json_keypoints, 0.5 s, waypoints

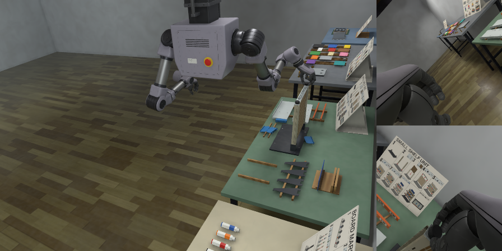R 577 -401 340, 0 1 -100, 20 -98 -1, 16, tips 14 31 123, 22 64 125, 5 61 124, -12 42 56, -28 39 51. L 349 306 295, 26 10 -96, -96 12 -24, 25, tips 15 -27 124, 22 -67 125, 5 -66 125, -11 -40 66, -27 -38 59. Base. Camera -1293 -675 1095, 73 47 -49, 49 -87 -10
{"right": {"points": [576.6, -401.9, 460.4, 573.4, -383.0, 340.5, 580.6, -418.7, 340.2], "thumb": [13.6, 31.3, 123.5], "index": [22.0, 64.4, 125.2], "middle": [5.0, 61.0, 123.5], "ring": [-11.7, 41.8, 55.9], "little": [-27.5, 39.2, 51.3]}, "left": {"points": [318.4, 293.2, 410.3, 327.6, 308.4, 289.6, 370.6, 303.1, 300.4], "thumb": [15.2, -26.8, 124.0], "index": [22.2, -66.7, 125.1], "middle": [5.0, -66.2, 125.1], "ring": [-11.3, -40.0, 65.7], "little": [-27.1, -37.9, 59.2]}, "base": [0.0, 0.0, 0.000]}

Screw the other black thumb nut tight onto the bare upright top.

{"right": {"points": [578.3, -401.4, 461.3, 583.9, -391.3, 341.4, 572.1, -410.7, 341.3], "thumb": [14.2, 33.1, 122.9], "index": [22.1, 63.4, 124.8], "middle": [5.0, 59.7, 122.6], "ring": [-11.6, 42.4, 55.7], "little": [-27.5, 40.2, 51.1]}, "left": {"points": [319.1, 293.2, 410.6, 328.2, 308.3, 289.8, 371.4, 303.0, 300.7], "thumb": [15.3, -26.6, 123.8], "index": [22.3, -67.4, 125.0], "middle": [5.0, -66.0, 125.2], "ring": [-11.4, -39.9, 65.7], "little": [-27.5, -38.2, 59.1]}}
